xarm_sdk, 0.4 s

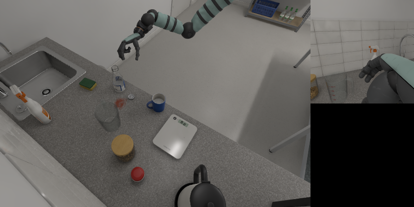R 551 -319 1170, 58 41 -70, 76 -58 29, 60, tips 15 9 124, 24 84 125, 5 84 125, -11 40 66, -27 38 60. Base. Camera 1064 196 1758, -48 -32 -82, -57 82 1
arm.set_servo_cartesian([551.0, -318.5, 1169.7, 157.9, -40.5, 67.3])
arm.set_gripper_position(532)
arm.move_thumb(15.1, 9.1, 124.2)
arm.move_index(23.9, 84.1, 125.4)
arm.move_middle(5.0, 84.1, 125.1)
arm.move_ring(-11.3, 40.1, 66.1)
arm.move_little(-27.0, 37.6, 60.0)
base.move(0.0, 0.0, 0.0)

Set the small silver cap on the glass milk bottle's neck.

arm.set_servo_cartesian([570.5, -297.1, 1139.3, 163.8, -26.6, 73.5])
arm.set_gripper_position(530)
arm.move_thumb(15.2, 8.9, 124.2)
arm.move_index(24.1, 84.7, 125.4)
arm.move_middle(5.0, 84.0, 125.2)
arm.move_ring(-11.3, 40.1, 66.7)
arm.move_little(-27.0, 37.4, 60.3)
